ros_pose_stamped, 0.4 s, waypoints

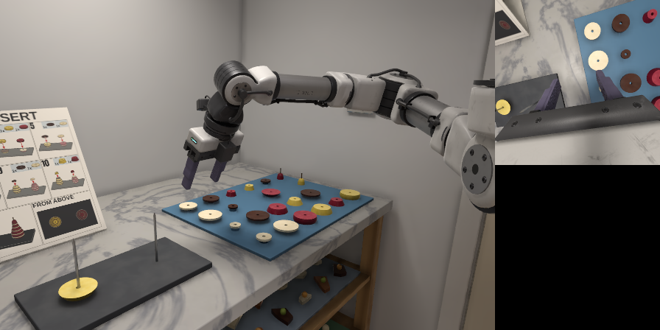R 758 100 131, 43 3 -90, 6 -100 -1, 67. Base. Camera 174 530 352, 70 -67 -25, -69 -72 2
pose: {position: {x: 0.7576, y: 0.1000, z: 0.1311}, orientation: {x: -0.975, y: -0.027, z: -0.222, w: 0.009}}
gripper: {position: 0.0675}
base: {forward: 0.0000, left: 0.0000, turn_left: 0.000}

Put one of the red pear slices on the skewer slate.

pose: {position: {x: 0.7875, y: -0.0454, z: 0.1003}, orientation: {x: -0.975, y: -0.027, z: -0.221, w: 0.007}}
